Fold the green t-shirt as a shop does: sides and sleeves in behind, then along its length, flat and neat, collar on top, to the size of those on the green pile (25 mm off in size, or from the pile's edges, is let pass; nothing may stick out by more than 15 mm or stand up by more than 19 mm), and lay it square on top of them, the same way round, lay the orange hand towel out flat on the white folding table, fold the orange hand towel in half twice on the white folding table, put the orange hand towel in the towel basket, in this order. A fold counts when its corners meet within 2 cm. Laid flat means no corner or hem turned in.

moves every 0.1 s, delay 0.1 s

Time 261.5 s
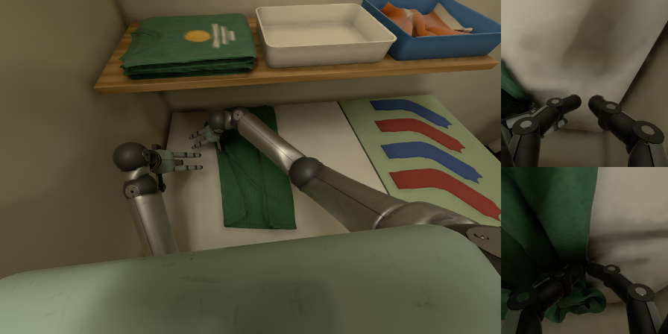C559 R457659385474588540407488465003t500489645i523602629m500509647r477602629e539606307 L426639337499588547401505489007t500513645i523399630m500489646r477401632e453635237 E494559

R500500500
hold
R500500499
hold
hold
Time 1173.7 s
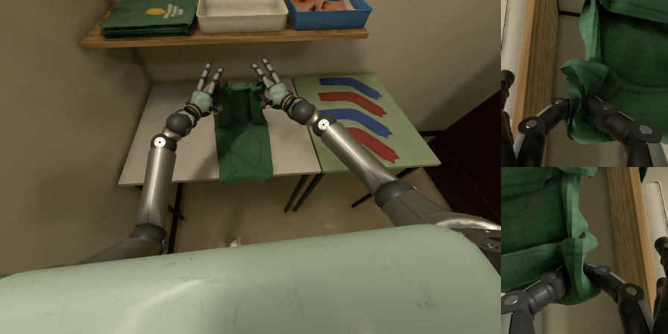C559 R507606410436507576499400509000t500482642i523578645m500500645r477586642e596610292 L467606404543507590501600491000t500509643i523422645m500492647r477411640e429627268 E494559

R498498512 L497499512 B486500501
R498499512 L498499511 B487500500
R498498510 L498498510 B488500500
R499499510 L498499510 B488500500
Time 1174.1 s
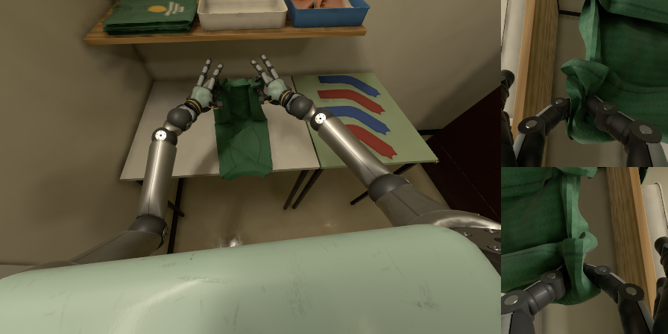C559 R506606415436507576499400509000t500482642i523578645m500500645r477586642e593608296 L466606410543507590501600491000t500509643i523422645m500492647r477411640e429624273 E494559

R499499509 L498499509 B489500500
R498499507 L498498508 B490500500
R498498507 L499499507 B492500500
R499498506 L499499506 B493500500
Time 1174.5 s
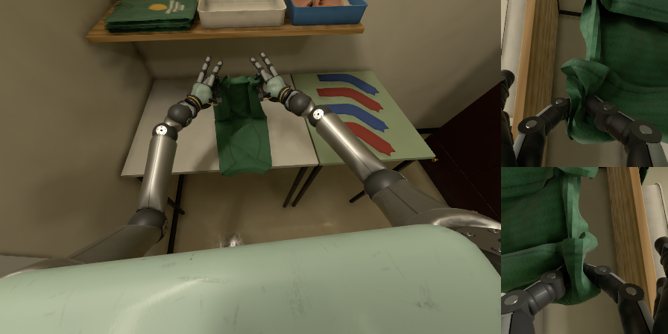C559 R506606419436507576499400509000t500482642i523578645m500500645r477586642e591608299 L466606414543507590501600491000t500509643i523422645m500492647r477411640e429622276 E494559

R500499505 L499499504 B494500500
R499499503 L499499503 B495500500
R499498502 L499498502 B497500500
B498500500
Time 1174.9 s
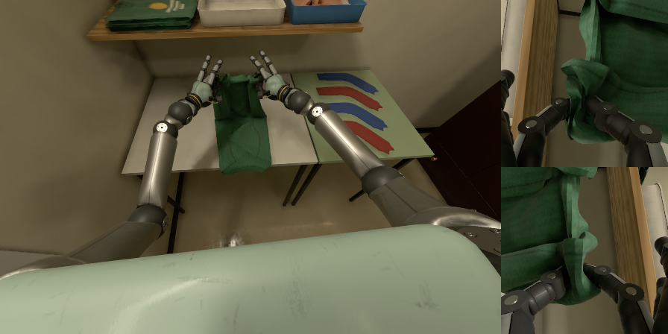C559 R506606421436507576499400509000t500482642i523578645m500500645r477586642e589607300 L466606416543507590501600491000t500509643i523422645m500492647r477411640e429621277 E494559

L499499500
hold
hold
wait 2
R501503491 L501503491
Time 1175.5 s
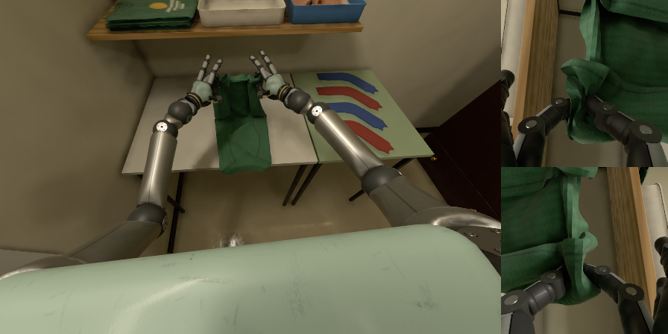C559 R506606422436507576499400509000t500482642i523578645m500500645r477586642e589607300 L465606416543507590501600491000t500509643i523422645m500492647r477411640e429621278 E494559

R503507484501500500500 L502508484501500500500
R504509480 L503510480
R503510479501500500500 L503510479501501500500
R502512479501500500500 L502512479501501500500
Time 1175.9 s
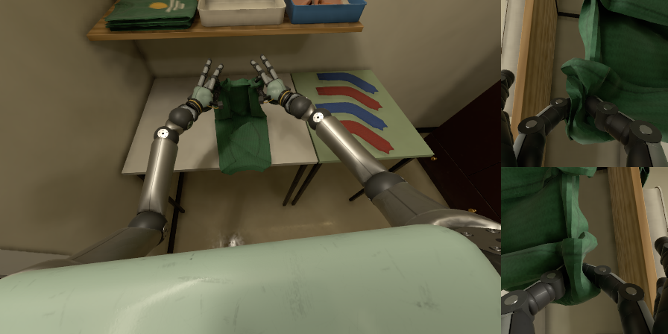C559 R507609415436507577499400508000t500482642i523578645m500500645r477586642e593610294 L466609410543507590501600492000t500509643i523422645m500492647r477411640e429625270 E494559

R502514479502500500500 L502515479
R502516478 L503516479501500500500
R502518477501501500500 L503517477502499500500
R502518477 L502518477
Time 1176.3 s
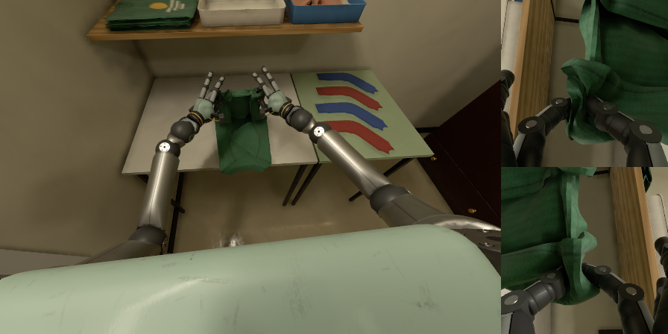C559 R508616406436506577499400507000t500482642i523578645m500500645r477586642e596614286 L468616401544506590501600493000t500509643i523422645m500492647r477411640e430630261 E494559

R501519477501501500500 L502519477501499500500
R502519478502501500500 L502519478501499500500
R501520478 L502520479
R501519480 L502518480501499500500
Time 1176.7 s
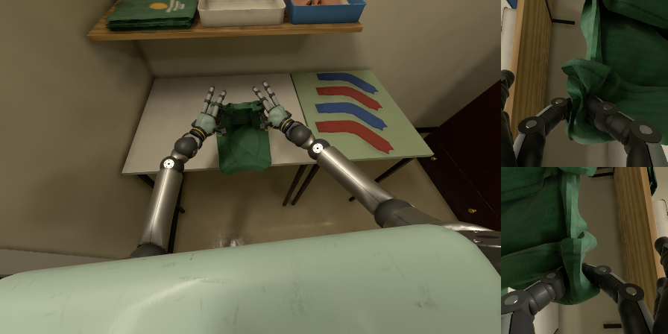C559 R509625397437504578499400505000t500482642i523578645m500500645r477586642e598618277 L468625392542505591501600495000t500509643i523422645m500492647r477411640e431633250 E494559

R501518481501501500500 L501517481
R501516482 L501517482501500500500
R501516483 L501517483501500500500
R501515485501501500500 L500515485501499500500
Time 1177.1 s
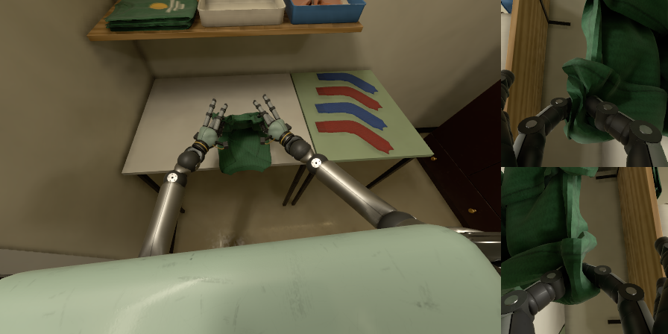C559 R509633389438504578499400504000t500482642i523578645m500500645r477586642e599620271 L469633384542504591501600496000t500509643i523422645m500492647r477411640e432635242 E494559

R501514486 L501513487
R500508491 L501508491
hold
hold
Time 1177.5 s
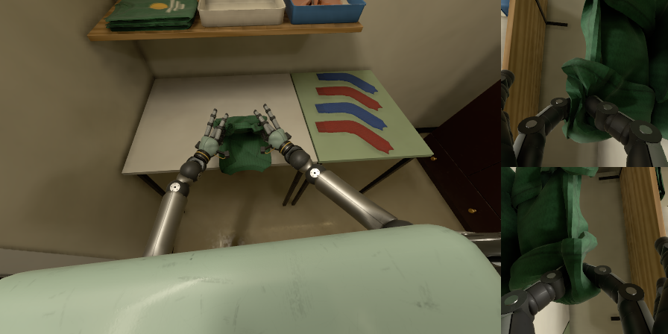C559 R510637385439503579499400503000t500482642i523578645m500500645r477586642e599622268 L469638380541503591501600496000t500509643i523422645m500492647r477411640e433635238 E494559

hold
hold
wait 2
L499499500
hold
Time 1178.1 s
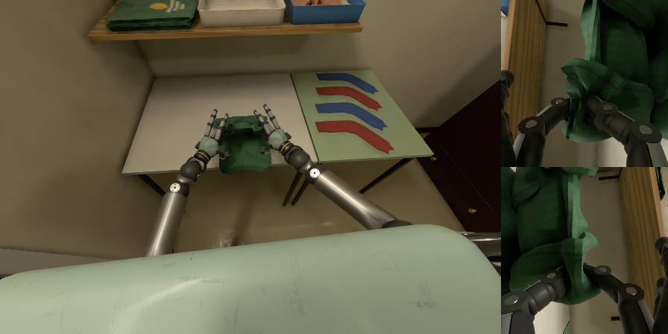C559 R510637385439503579499400504000t500482642i523578645m500500645r477586642e599622268 L469638380541503591500600496000t500509643i523422645m500492647r477411640e432635238 E494559

hold
hold
hold
R500504494499500500500 L501504494499500500500
R500509490498500500500e504499497 L501509490498500500500
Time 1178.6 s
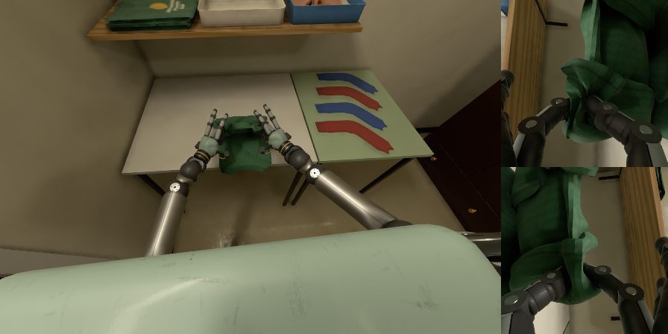C559 R510638384439504579499400504000t500482642i523578645m500500645r477586642e599622267 L470638380541504591500600496000t500509643i523422645m500492647r477411640e433635238 E494559

R501512488498500500500e504499496 L501512487498500500500
R501513488498500500500e502500494 L501512487498500499500
R501515486497500499500e501501492 L501515486497500499500
R501516486496500499500 L501516486496500500500
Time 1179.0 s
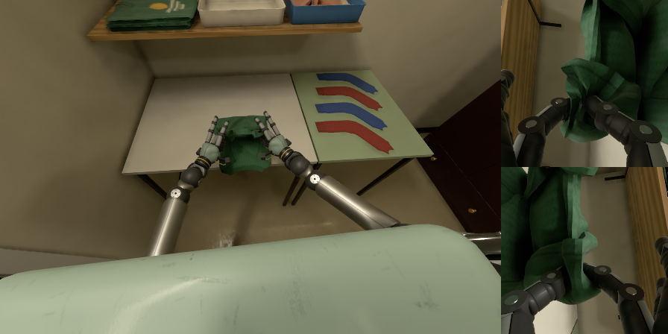C559 R510645379439507579499400508000t500482642i523578645m500500645r477586642e600622264 L470645374541507591501600492000t500509643i523422645m500492647r477411640e433635233 E494559

R501516486495500499500 L501516486495500500500
R500516486494500499500 L501515486494499499500
R500515487494501499500 L501514487494499499500
R501514488494501499500 L501514487494499499500
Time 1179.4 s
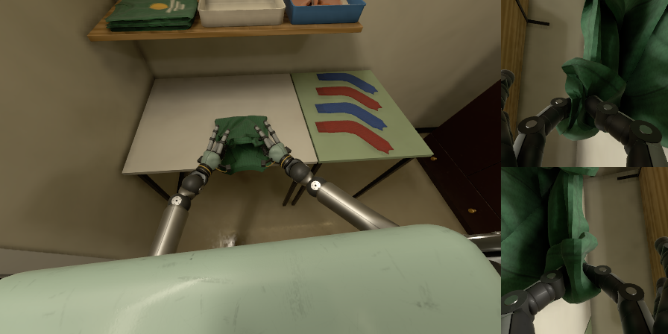C559 R511652374439515578498401517000t500482642i523578645m500500645r477586642e601622261 L471652369540514590502599483000t500509643i523422645m500492647r477411640e434635228 E494559

R501512489494501499500 L501513489494499500500
R501511490495500499500 L501511491495499500500
R500506494497500500500 L500506494497500500500
hold
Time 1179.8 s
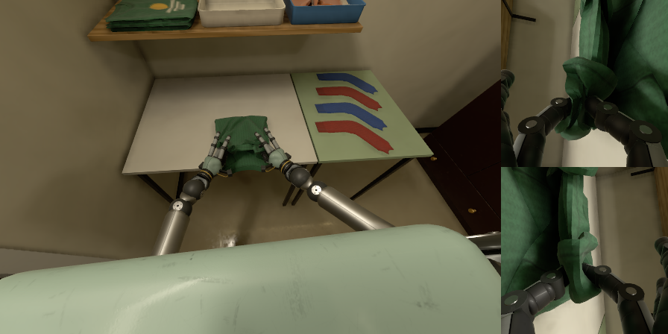C559 R511657370440521577497403524000t500482642i523578645m500500645r477586642e602622259 L471657365539521590503597476000t500509643i523422645m500492647r477411640e434635225 E494559

R499499499
hold
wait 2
R500502497498500499500 L501502497498500499500
R500505495495500499500 L502505495495500499500
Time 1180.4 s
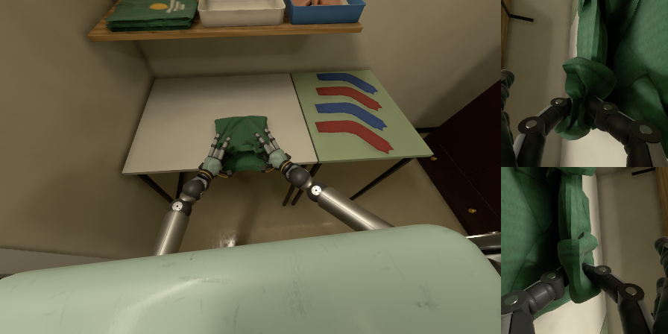C559 R511657370440522577497403525000t500482642i523578645m500500645r477586642e602622259 L471658365540522589503597475000t500509643i523422645m500492647r477411640e434635225 E494559

R501507494493500499500 L503507493493500499500
R501508493493500499500 L503508492492500499500
R500508493492500499500 L503508492492500499500
R500508493492500499500 L502507493492500499500
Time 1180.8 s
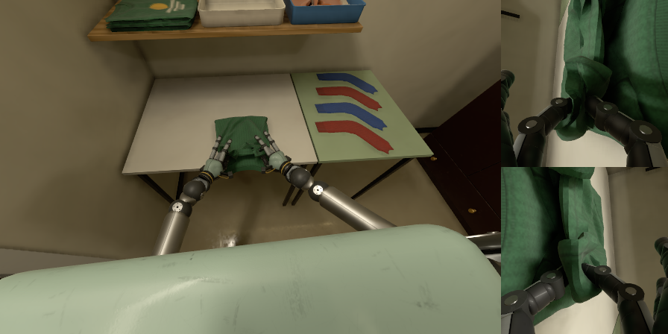C559 R512661368440530575496406534000t500482642i523578645m500499645r477586642e603621258 L472661363540530587504594465000t500509643i523422645m500492647r477411640e434635224 E494559

R500507493492500499500 L502507493492500499500
R501506494492500499500 L501507493492500499500
R501505495493500499500 L501506494492500499500
R500505495494500499500 L500504496494500499500
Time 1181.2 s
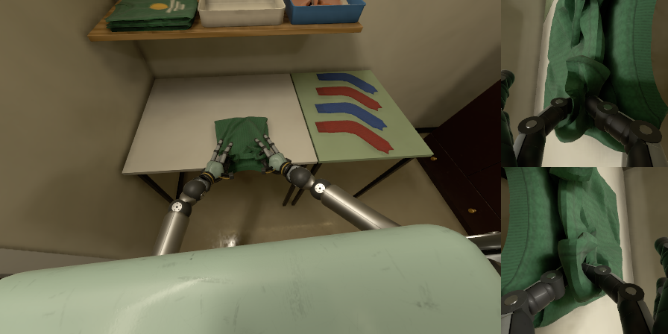C559 R512664365441539570494411545000t500482642i523578645m500499645r477586642e605620259 L473665360540540582506589454000t500509643i523422645m500493647r477411640e435635224 E494559

R500502496496500499500 L500501497497500500500
L500500498
hold
hold
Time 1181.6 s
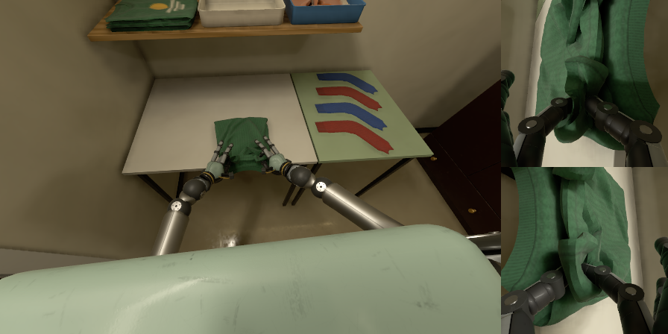C559 R512666364442543569494413549000t500481642i523578645m500499645r477586642e605620260 L473666359540543581506587451000t500509643i523422645m500493647r477411640e435635224 E494559

hold
hold
R499500500
R498500500
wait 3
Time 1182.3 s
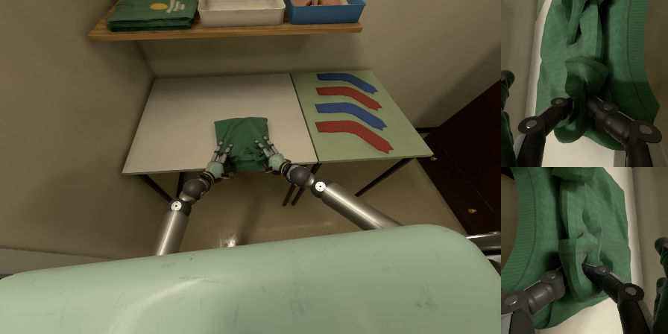C559 R512666364442543569494413549000t500481642i523578645m500499645r477586642e605620260 L473666359540543581506587451000t500509643i523422645m500493647r477411640e435635224 E494559

hold
R500498499t500524489i500504499m500467473r500503498 Lt500476486i500496498m500540470r500498498
Rt500513497i500514493m500488491r500508495 L500498500t500490495i500487493m500520488r500494495
Rt500502502i500518489m500512501r500514489 Lt500505501i500481489m500497498r500489492
R500498500500500501500t500499502i500518487m500518502 L500498500t500509502i500483489m500491500r500489492
Rt500497503i500514489m500519502r500510491 L500498499499500500500t500510502i500487491m500491499r500491492
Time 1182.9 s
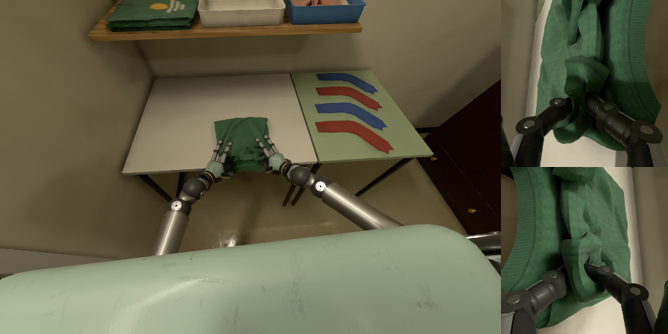C559 R512665365441543569494413549007t500483644i523594636m500508645r477597634e605620260 L474665359540543581506587451005t500512644i523406636m500490646r477402633e435635224 E494559

Rm500515502r500506495 Lt500509501i500491493m500491500
Rt500498501m500505501 L499499500t500504500m500497500
Rm500499500 L499499500t500501500i500498498r500496496
Lt500498500r500496497
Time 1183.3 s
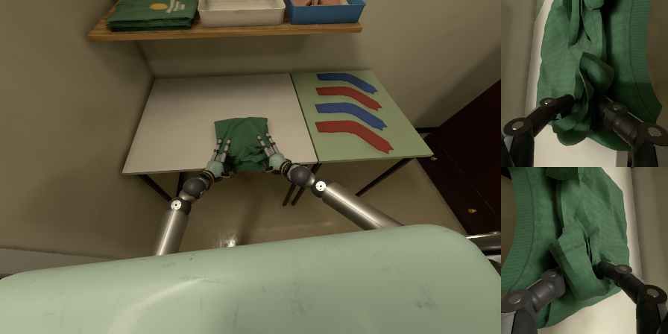C559 R512665365441543569494413549022t500480645i523602629m500520647r477603629e605620260 L473665360540544580506586450019t500519645i523397629m500482646r477401633e435635225 E494559

Lt500493498i500501501m500508497r500498498
Lt500489496i500506505m500515494r500502501
Lt500489496m500514494r500506505
R500499497 L500500497t500494498i500506505m500506498r500506505e504501498
